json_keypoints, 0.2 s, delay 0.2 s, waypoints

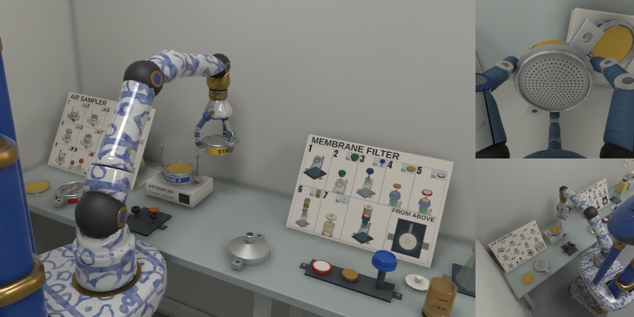R 589 125 210, 1 -1 -100, 18 98 -1, 108, tips 0 -63 147, 53 30 147, -53 30 147. Base. Camera -411 -763 724, 72 58 -39, 64 -77 4
{"arm": {"points": [587.4, 126.1, 330.3, 577.1, 62.4, 210.7, 600.2, 187.9, 209.9], "thumb": [0.0, -62.9, 146.9], "index": [53.0, 30.4, 146.9], "middle": [-53.3, 30.5, 146.9]}, "base": [0.0, 0.0, 0.000]}

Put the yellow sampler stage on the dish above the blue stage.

{"arm": {"points": [555.0, 203.7, 348.4, 511.9, 168.6, 228.0, 601.0, 237.8, 228.8], "thumb": [0.0, -39.2, 145.9], "index": [22.7, 12.5, 143.7], "middle": [-21.8, 12.6, 143.6]}, "base": [0.0, 0.1, 0.000]}
